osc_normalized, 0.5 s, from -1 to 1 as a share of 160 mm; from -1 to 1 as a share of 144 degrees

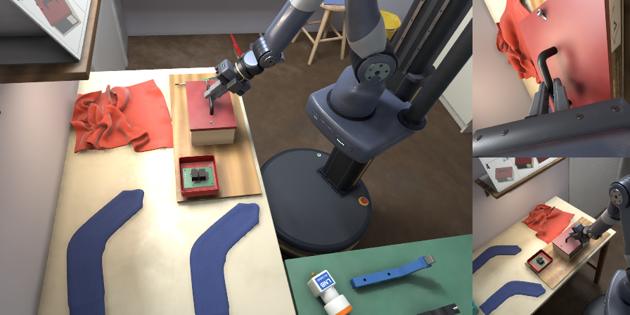R 453 -243 131, 64 -30 -70, -64 30 -71, 11. Base. Camera 857 418 843, -38 -47 -80, -83 55 8

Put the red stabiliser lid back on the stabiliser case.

[0.005, -0.002, -0.007, 0.000, 0.000, 0.003, 0.49, 0.000, 0.000, 0.000]
